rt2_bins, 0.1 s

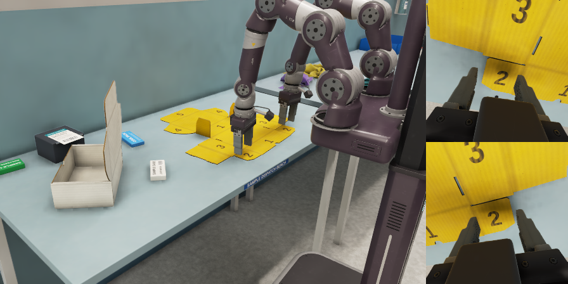R 366 -166 40, 1 7 -100, -9 -99 -8, 62. L 366 169 39, 1 -8 -100, 9 -99 8, 63. Base. Camera -254 1195 601, 54 -73 -42, -80 -60 3

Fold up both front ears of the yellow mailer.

0 127 128 124 128 128 128 85 128 128 123 128 128 128 84 128 128 128
